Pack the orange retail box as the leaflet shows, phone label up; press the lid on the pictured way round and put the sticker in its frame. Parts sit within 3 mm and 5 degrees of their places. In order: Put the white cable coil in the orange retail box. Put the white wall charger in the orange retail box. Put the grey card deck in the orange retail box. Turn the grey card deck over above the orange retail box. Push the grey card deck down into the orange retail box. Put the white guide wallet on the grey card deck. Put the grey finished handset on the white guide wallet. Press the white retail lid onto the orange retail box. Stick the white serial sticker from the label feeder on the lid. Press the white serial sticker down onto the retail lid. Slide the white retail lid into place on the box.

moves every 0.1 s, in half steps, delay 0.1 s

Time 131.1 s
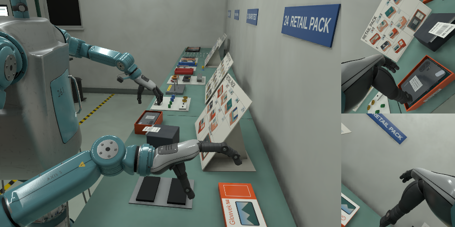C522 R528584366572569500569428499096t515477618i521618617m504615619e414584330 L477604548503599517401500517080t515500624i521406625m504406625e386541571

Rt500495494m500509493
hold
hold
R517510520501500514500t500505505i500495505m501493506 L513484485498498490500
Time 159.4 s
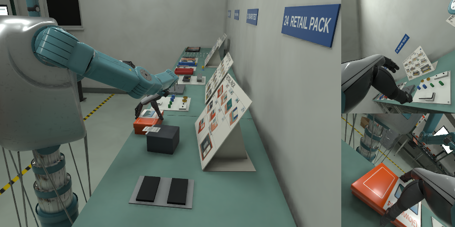C522 R476623544501600498401501517096t516481621i521609623m504607625e475563481 L445584604561570537441572463080t515500625i521406625m504406625e333591565

R500454500t500499499i500507495m500505497
R500444500i500499500
R500442500
R500450500t502501500i500496502e517482494
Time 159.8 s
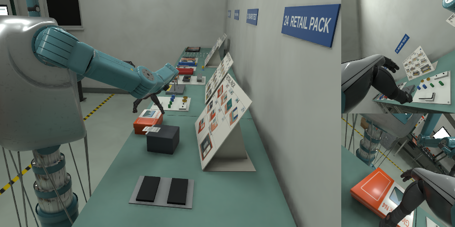C522 R477614544502600498401502517096t516477618i521619617m504615620e477561479 L445584604561570537441572463080t515500625i521406625m504406625e333591565

R500470500t501501500
Rt500501500
hold
hold
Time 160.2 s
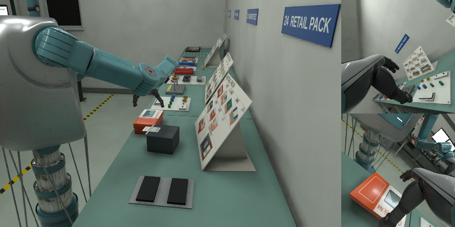C522 R477608544502600498401502517096t516479618i521615619m504615620e480559478 L445584604561570537441572463080t515500625i521406625m504406625e333591565

Rt499500500 Lt500501500m500501500
Lt500503500i499497500m500514497
Lt500507500i497493500m501539482
Lt500509499i495490499m502545463
Lt500508498i496493498m502533457
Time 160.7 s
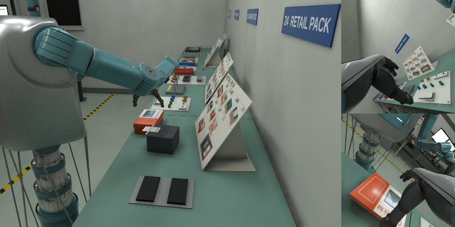C522 R477608544502600498401502517096t515479618i521615619m504615620e480559478 L445584604561570537441572463074t515506625i519400626m504433615e333591565

Lm501515471
Lt500503499m501504488
Lm500502493
Lm500500495
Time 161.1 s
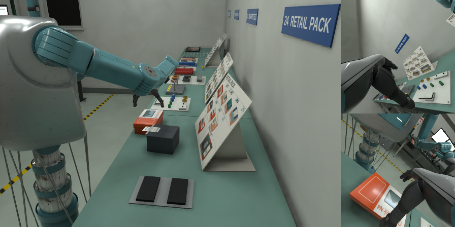C522 R477608544502600498401502517096t515479618i521615619m504615620e480559478 L445584604561570537441572463069t515512623i516399625m506456579e333591565

hold
hold
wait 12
R515488478502520495500 L505500477500506500500t500489501i499505500
R531476455507540489500 L508502452498512501500t500483501i499510500
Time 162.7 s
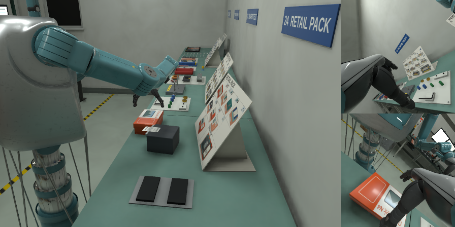C522 R477608544502600498401502517096t515479618i521615619m504615620e480559478 L445584604561570537441572463070t515512623i516399625m506456575e333591565

R542470434510552486500 L513502429498516501500t500484501i500509500
R545468429512558485500 L516504420498518501500t500486501i500505499
R547466428514562485500 L517506417498520501500t500487500i500507499
R548468427514562486500 L516508416499520498500t500488500i500510499
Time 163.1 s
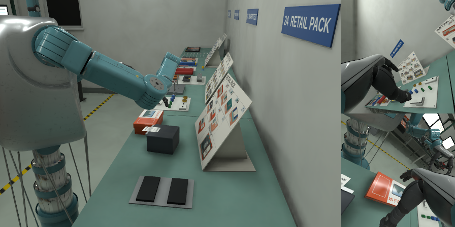C522 R485602532512599502415509551096t515479618i521615619m504615620e488565454 L448585590565570529437571469047t515495624i515410626m506456575e333592563

R548472427517560488500 L517512416499520498500t500490500i500510500
R547474428519560487500 L517514416497522499500t500491500i500511500
R547474430521560486500 L515516418499522498500t500491500i500512500
R547476430521558488500 L515518418499520496500t500492500i500512500
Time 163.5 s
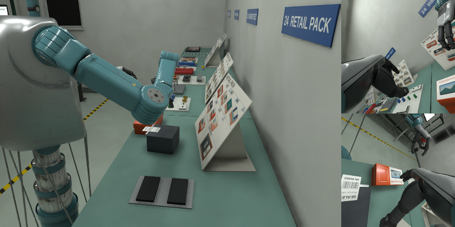C522 R497595517524597506448507585096t515479618i521615619m504615620e488567428 L452587571569570519433571479028t515482625i515421626m506456575e333594559

R548480427523558487500 L517520417499520496500t500499499i500504499
R548482427526558489500 L517520417499520496500t501487497i501515497m500500498
R548484427528558488500 L515522418501520496500t500498500i500504500m501500500
R548486427530556489500 L515524418501520496500m500500501
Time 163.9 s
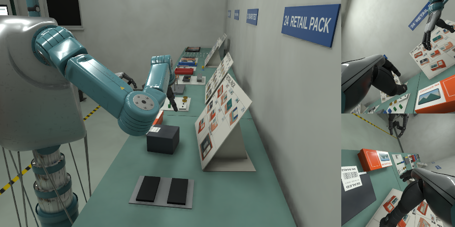C522 R508590501536593510490493599096t515479618i521615619m504615620e482564405 L456591553573568508433573488014t515474624i515433625m506456574e335596554

R547486430532554489500e441494425 L515526418500520494500t500498500i500502500m500500501
R547488430535554490500e430520446 L516528420500518494500t502483495i503517494m500500497
R547490430535554492500 L516530420500518494500t500498500i500502500m500500499
R548492427537554491500 L516530420500518494500t500505502i499494502m500500501
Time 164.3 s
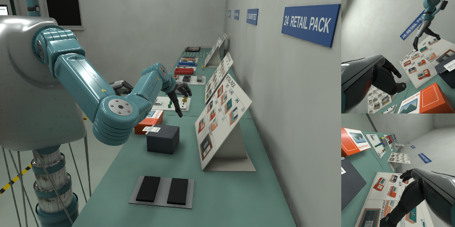C522 R519586487548586515528469591096t515479618i521615619m504615620e470562388 L460597535576565498435576498003t516467623i516441624m506457574e338598548

R550496427539554490500 L515532423500518494500t499510503
R550500425540552492500 L515534423501518491500
R550502425540552494500 L515536423501518491500
R550504427542550493500 L515538424501518491500
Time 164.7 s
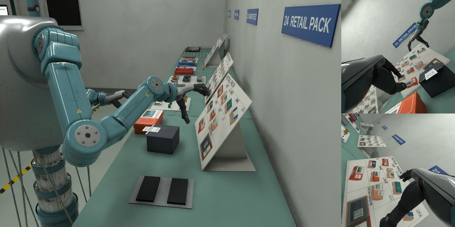C522 R530584471559578519555444561096t515479618i521615619m504615620e450578388 L464603517579560488440580507010t515471625i516436626m506456575e342600542

R544508438538544495500 L514532438502514493500
R535508449533536497500 L510524452501510496500
R520506472520522497500 L505514473499506498500
R507504491
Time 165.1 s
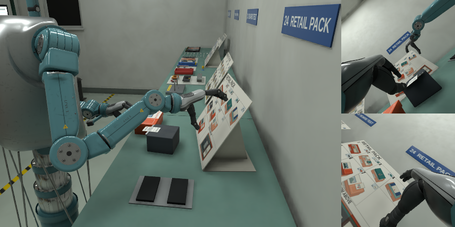C522 R540584458568571520567429523096t515479618i521615619m504615620e436591401 L467610503580556480445583514010t515472624i516435626m506456575e346601537

hold
hold
L500500500
hold
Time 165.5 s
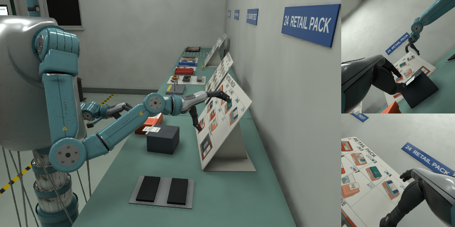C522 R541584456569570519567428519096t515479618i521615619m504615620e435593404 L467611502580556479446583514010t515472624i516435626m506456575e347601536

hold
R499502503
L501500497
hold
L500500500
hold
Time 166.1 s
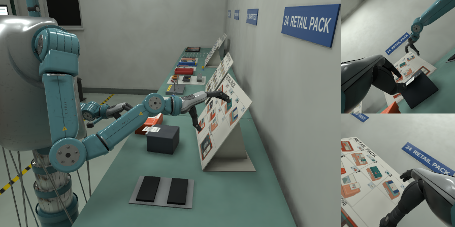C522 R541585457569570519567428519096t515479618i521615619m504615620e435593404 L467611502580556479446583514010t515472625i516435626m506456575e347601536

L508504499
L523512494
L531518491500502500500
L529518492
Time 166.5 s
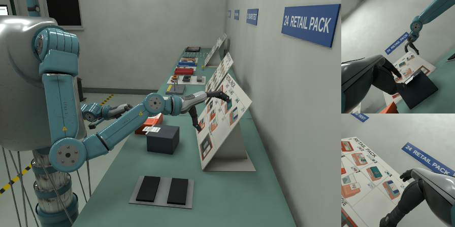C522 R541585457569570519567428519096t515479618i521615619m504615620e435593404 L470612501580556479446583514010t515472625i516435626m506456575e349601535

L523518494
L523516494
L517512494
L508506497
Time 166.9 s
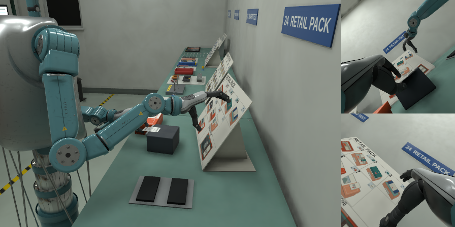C522 R541585457569570519567428519096t515479618i521615619m504615620e435593404 L476616499580556479446583514010t515472625i516435626m506456575e355601534

hold
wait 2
Lt500494500i500505500
hold
Lt500494500i500506500
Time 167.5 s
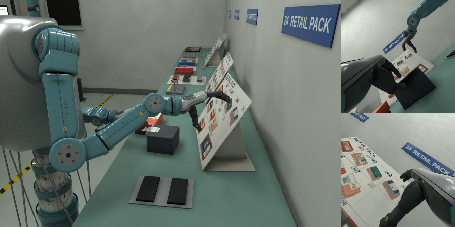C522 R541585457569570519567428519096t515479618i521615619m504615620e435593404 L476616499580556479446583514007t515469625i515437626m506456575e356601533

Lt500495500i501506500
Lt500495500i501506500
Lt500495500i501506500
Lt500495500i501506500
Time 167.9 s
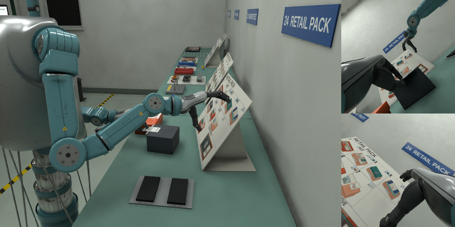C522 R541585457569570519567428519096t515479618i521615619m504615620e435593404 L476616499580556479446583514000t515463625i516444626m506456575e356601533

Lt500494499i500501499
Lt500496498i501506498m500500499
Lt500493497i501508497m500500497
L502502499
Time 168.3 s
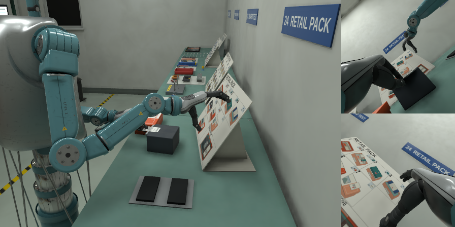C522 R541585457569570519567428519096t515479618i521615619m504615620e435593404 L476616499580556479446583514000t515462625i517447626m506456574e356601533

Li501505498m500500497
Lm500500497
Lm500500497
L500500500m500500497
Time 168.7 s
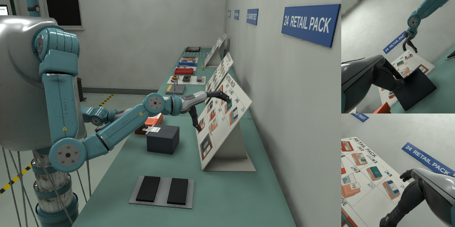C522 R541585457569570519567428519096t515479618i521615619m504615620e435593404 L476616499580556479446583514000t515462624i517448626m506456570e356601533

L500492500m500500497
L500486500
L500484500
L498480501
